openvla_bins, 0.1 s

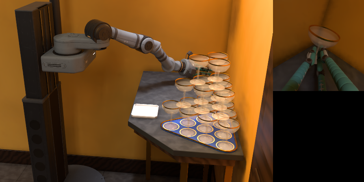R 445 -119 2164, 88 11 46, 42 -61 -67, 15. Base. Camera 801, 1 -91 -40

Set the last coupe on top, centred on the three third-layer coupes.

126 122 119 128 130 129 20 128 128 128
